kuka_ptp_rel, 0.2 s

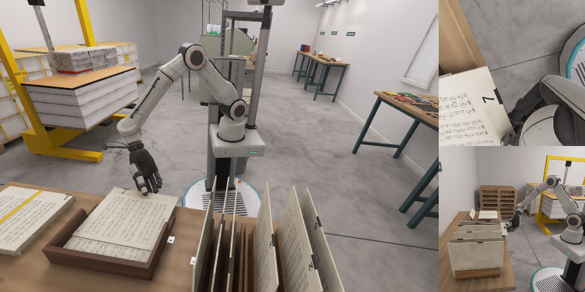R joints 68 36 103 -111 -68 -103, 473 -425 28, 91 36 -21, -23 2 -97, 1, tips 21 56 176, 30 77 179, 5 79 179, -18 72 172, -39 75 155. Torso joints 453. Camera 1087 -243 616, -85 15 -51, 14 99 5

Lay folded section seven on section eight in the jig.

PTP_REL {A1 0.06, A2 0.15, A3 -0.08, A4 0.00, A5 0.02, A6 -0.09}
GRIP(2.4)
SET_thumb({thumb_x -0.6, thumb_y -1.9, thumb_z -0.1})
SET_index({index_x 0.0, index_y 2.5, index_z -0.4})
SET_middle({middle_x -0.2, middle_y 2.8, middle_z -0.1})
SET_ring({ring_x 0.0, ring_y 2.6, ring_z 0.0})
SET_little({little_x -0.1, little_y 2.2, little_z 0.0})
